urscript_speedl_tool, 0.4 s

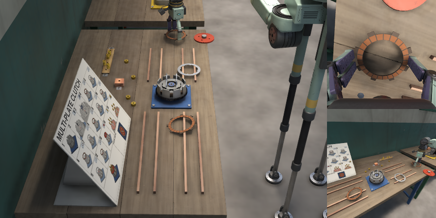R 49 1020 1966, 0 100 0, 30 0 -95, 103. Base. Camera 1052, -1 60 80, 100 1 0

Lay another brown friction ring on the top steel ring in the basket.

speedl(in_tool([-0.086, 0.215, -0.110, 0.00, 0.01, -0.40]), a=5)
rq_move(48)
set_base([0.000, 0.000, 0.000])
